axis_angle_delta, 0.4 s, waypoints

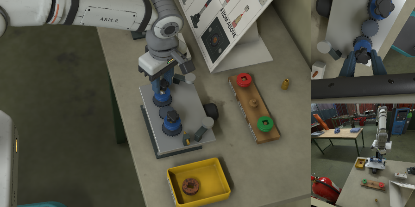R 576 101 131, 0 0 -100, -83 -56 0, 29. Camera 457 -642 1072, 8 59 -81, 99 -14 0

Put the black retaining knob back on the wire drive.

position: -0.1 0.0 -0.4; rotation: -0.95 -0.11 -0.28 0.3; gripper: 2.0
